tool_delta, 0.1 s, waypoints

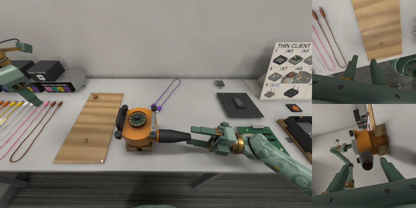R 129 386 195, -98 1 20, 1 100 -2, 75. L -397 270 262, 1 100 0, 88 -1 -48, 30. Base. Head 0 48. Camera 1293, 0 74 67, 100 0 0

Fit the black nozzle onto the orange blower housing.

R507470460501498499505 L499499501 B500500499 E497499
